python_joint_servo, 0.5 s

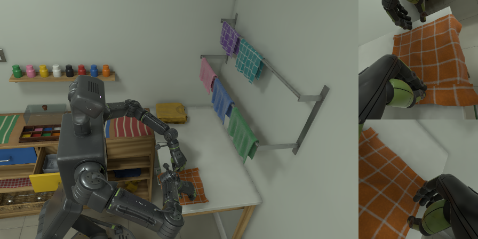R joints 69 28 -101 104 25 -70 89, 487 -51 216, 4 0 -100, 100 7 4, 28, tips 15 25 125, 21 69 125, 4 69 125, -13 69 121, -28 72 109. L joints 59 43 -78 93 78 -51 -21, 475 134 213, -5 9 -99, -41 91 10, 0, tips 14 -40 125, 22 -49 125, 4 -50 125, -13 -51 122, -28 -53 110. Torso joints 471. Base. Camera 131 -857 1383, 25 76 -60, 96 -25 10
right.servo_j([1.206, 0.483, -1.760, 1.808, 0.440, -1.227, 1.560])
right.gripper.move(0.028)
right.move_thumb(0.015, 0.025, 0.125)
right.move_index(0.021, 0.069, 0.125)
right.move_middle(0.004, 0.069, 0.125)
right.move_ring(-0.013, 0.069, 0.121)
right.move_little(-0.028, 0.072, 0.109)
left.servo_j([1.023, 0.757, -1.369, 1.624, 1.357, -0.895, -0.367])
left.gripper.move(0.000)
left.move_thumb(0.014, -0.040, 0.125)
left.move_index(0.022, -0.049, 0.125)
left.move_middle(0.004, -0.050, 0.125)
left.move_ring(-0.013, -0.051, 0.122)
left.move_little(-0.028, -0.053, 0.110)
torso.move(0.471)
base.move(0.000, 0.000, 0.000)

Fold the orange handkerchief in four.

right.servo_j([1.153, 0.469, -1.772, 1.752, 0.385, -1.186, 1.573])
right.gripper.move(0.029)
right.move_ring(-0.013, 0.069, 0.122)
right.move_little(-0.028, 0.071, 0.109)
left.servo_j([1.011, 0.691, -1.384, 1.520, 1.457, -0.939, -0.652])
left.move_thumb(0.014, -0.043, 0.124)
left.move_index(0.021, -0.050, 0.125)
